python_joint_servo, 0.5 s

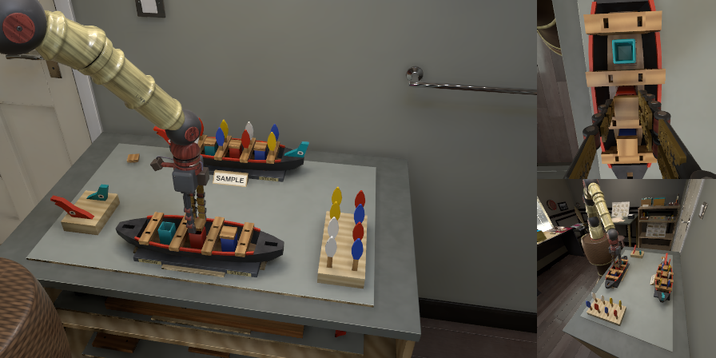R joints 42 19 34 90 0 38 49, 447 -373 132, -1 1 -100, 100 -1 -1, 38. Torso joints 318. Base. Camera -464 -735 966, 79 14 -59, 17 -99 -1
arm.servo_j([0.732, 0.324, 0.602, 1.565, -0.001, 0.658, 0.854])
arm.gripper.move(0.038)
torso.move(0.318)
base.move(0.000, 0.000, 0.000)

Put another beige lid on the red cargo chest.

arm.servo_j([0.733, 0.336, 0.611, 1.563, -0.001, 0.639, 0.853])
arm.gripper.move(0.030)
